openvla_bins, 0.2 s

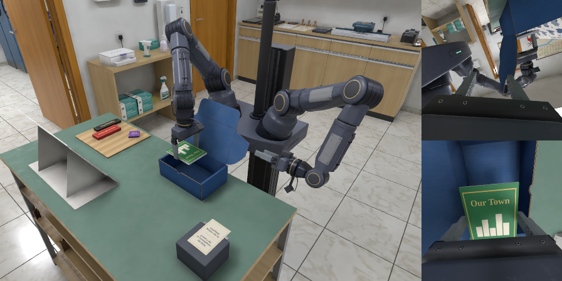R -101 40 1171, -1 85 53, -66 39 -64, 104. L 203 51 1110, -75 -35 56, -59 0 -81, 64. Base. Camera 770, 0 -85 -53

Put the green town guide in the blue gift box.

132 133 124 128 128 128 218 128 128 128 128 128 128 149 128 128 128
